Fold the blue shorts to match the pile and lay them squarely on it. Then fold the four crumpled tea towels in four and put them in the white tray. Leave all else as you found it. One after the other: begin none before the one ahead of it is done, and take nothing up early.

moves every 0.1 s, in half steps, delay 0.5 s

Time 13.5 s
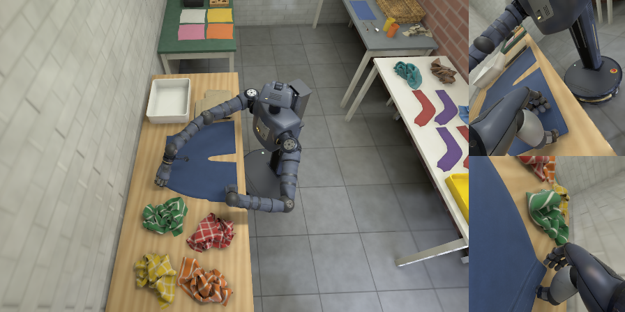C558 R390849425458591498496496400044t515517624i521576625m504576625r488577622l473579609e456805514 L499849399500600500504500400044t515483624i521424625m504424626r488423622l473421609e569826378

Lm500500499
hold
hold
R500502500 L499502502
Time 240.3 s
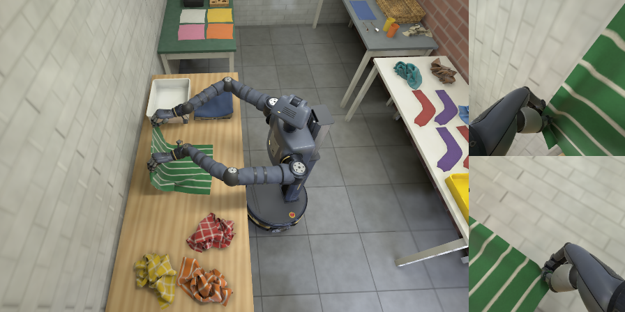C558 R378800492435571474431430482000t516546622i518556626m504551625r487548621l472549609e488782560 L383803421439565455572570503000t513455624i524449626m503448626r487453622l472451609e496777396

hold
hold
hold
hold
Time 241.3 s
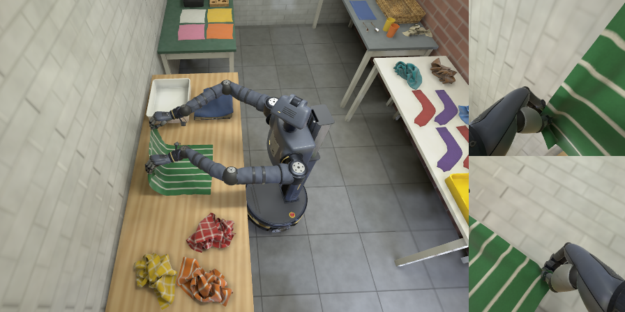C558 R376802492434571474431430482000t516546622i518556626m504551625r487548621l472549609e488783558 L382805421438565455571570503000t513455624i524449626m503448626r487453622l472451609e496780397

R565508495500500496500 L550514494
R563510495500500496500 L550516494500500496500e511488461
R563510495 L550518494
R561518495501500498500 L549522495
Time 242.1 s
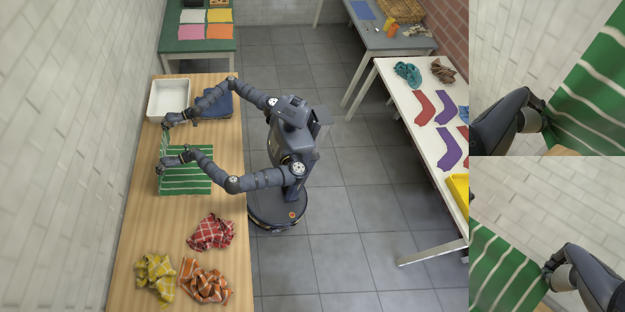C558 R397804490436573475429432482000t516547622i518556626m504551625r487548621l472549609e497784571 L398809419440566455573568503000t513455624i524449626m503448626r487453622l472451609e499777381

R548542497e516514512 L543536495
R549542495e516518512 L542534496
R548546497 L542536496
R548544497 L542538496
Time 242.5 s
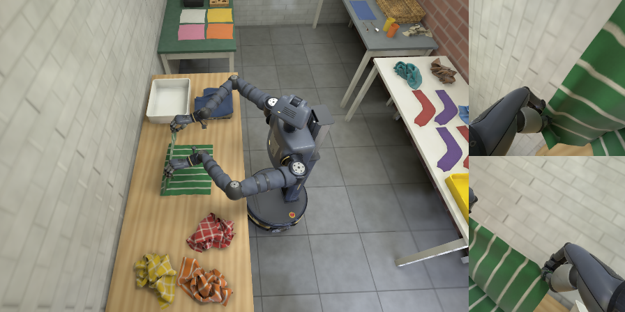C558 R411811489437573475429432482000t516547622i518556626m504551625r487548621l472549609e501788575 L409816418440567455573568503000t513455624i524449626m503448626r487453622l472451609e501780375

R549542495 L543534495
R551540496 L545534495
R550538498 L545532495
R550538498 L546534498
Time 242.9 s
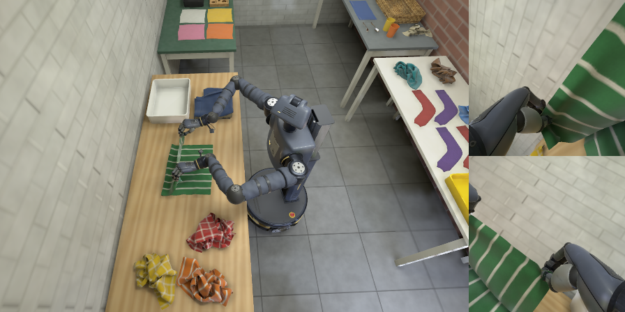C558 R420819489437573475429432482000t516547622i518556626m504551625r487548621l472549609e505792578 L418822417440567455573568503000t513455624i524449626m503448626r487453622l472451609e502782371

R550540498e511512505 L546534498e504514491
R553540497 L545534495e504512491
R553540497 L545536495e504520496
R550540498 L546538498e504524497
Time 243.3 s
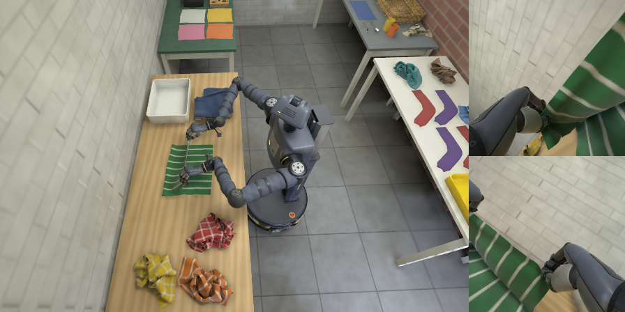C558 R431828488437573475429432482000t516547622i518556626m504551625r487548621l472549609e508796580 L427830417440567455573568503000t513455624i524449626m503448626r487453622l472451609e503786368

R550540498 L546536498
R550542498 L546538498
R548538497 L541536498
R539532497 L534532499
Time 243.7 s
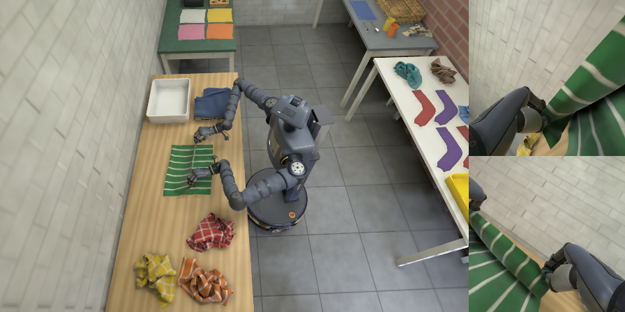C558 R443837488437573475429432482000t516547622i518556626m504551625r487548621l472549609e511799581 L438838416440567455574568503000t513455624i524449626m503448626r487453622l472451609e505790366

R528524498 L525524499
R514514498 L513512500
hold
hold
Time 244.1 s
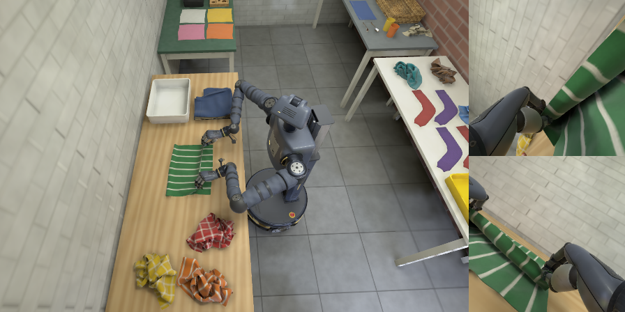C558 R454846487437573475429432482000t516547622i518556626m504551625r487548621l472549609e513804581 L448846416440567455573568503000t513455624i524449626m503448626r487453622l472451609e506796366

hold
hold
hold
R506498505 L504500504e496494504
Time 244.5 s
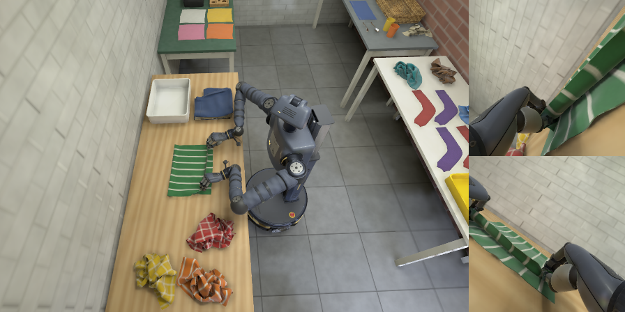C558 R458849487437573475429432482000t516547622i518556626m504551625r487548621l472549609e513806581 L451849416440567455574568503000t513455624i524449626m503448626r487453622l472451609e506798366

R511498510 L511500510
R513500513 L514500512
R512500513 L513498511
R508500506 L508500506
R504500502
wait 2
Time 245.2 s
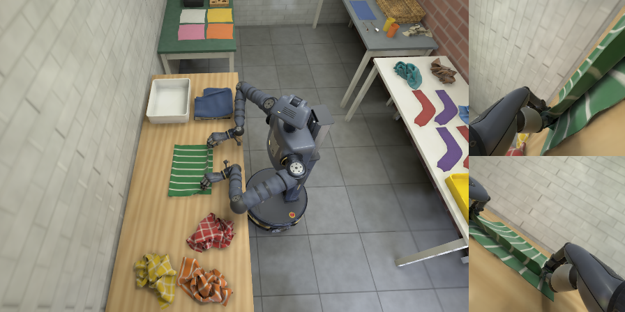C558 R460849489437573475429432482000t516547622i518556626m504551625r487548621l472549609e515805582 L453849417440567455574568503000t513455624i524449626m503448626r487453622l472451609e505798367

hold
Rt502517492i502484494m501495497r500501500l500502500 L500498500t504477489i496514494m501509495r500498500l500498500
Rt500502498i502496497m500504499r500509501l499510501 Lt503494496i497502498m501498498r500492500l499492501
Rt499485502i502509500m500512500r499516501l499517501 Lt502513500i498488500m501487499r499482501l499480501
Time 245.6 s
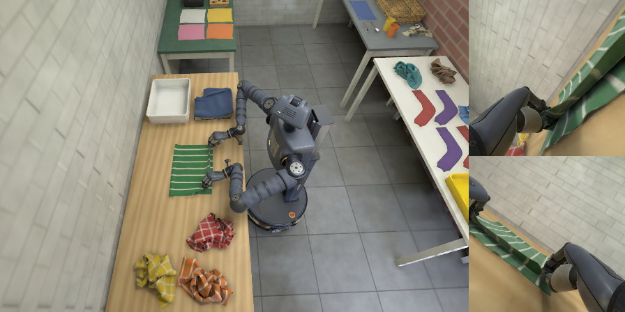C558 R461849490437574475429433482000t516547622i518556626m504552625r487548621l472549609e516805583 L454849418441567455574568503000t513455624i524449626m503448626r487453622l472451609e505799368

Rt498478503i500513500r500518500l500517500 Lt502520501i498484500m501488499r500482500l500479500
Rt498476503i500512500m500515501r501512500 Lt503523501i498481499m500485499l501486499
Rt499487501i500507499m500509500r501508499l501507499 Lt501514501i499489500m500492500r501493499
Rt500497500i500502499m500505500l501504499 Lt500506500i499496500m500496500
Rt500498500
R500500500i500499500 Lt500504500i500501500
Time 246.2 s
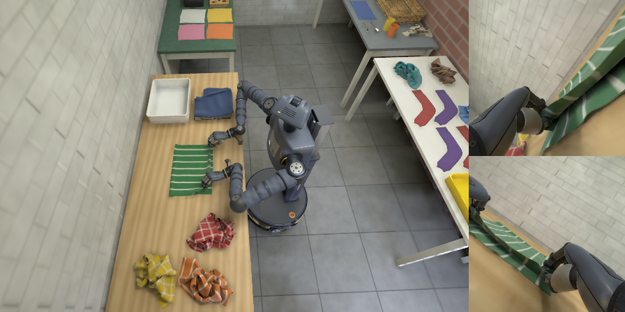C558 R461849490437574475429433482004t516541622i521560625m504559625r487559622l471561610e516805583 L454849418441567455574568503002t514459623i522444625m504441625r487441622l471438610e505799368

R500498500l500501500 L500500500t500505501
L500498500
R500496500 L502496501t500505501
Lt500505501
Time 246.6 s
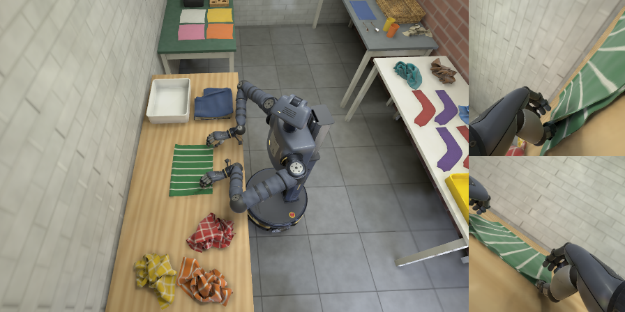C558 R461849490437573475429432482029t515526624i521569625m504569625r488569621l472571609e516805583 L454849418440567455573568503028t515473624i521430625m504431625r488431621l472429609e505799368

L500498500
Rt500500501
Rt500501500
Rt500501500 Lt501502500
